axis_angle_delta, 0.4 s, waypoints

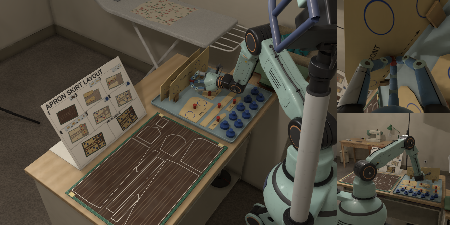R 606 -290 64, 93 1 -37, -37 1 -93, 12, tips 0 -13 146, 12 7 146, -12 6 146. Base. Camera -141 919 1126, 45 -60 -67, -80 -60 0

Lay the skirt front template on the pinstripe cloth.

position: 0.0 0.0 2.5; rotation: -0.99 0.14 -0.04 0.8; gripper: 0.0; thumb: 0.0 1.4 -0.7; index: -1.8 -1.2 -1.2; middle: 1.9 -1.0 -1.2
base: 0.0 0.0 0.0
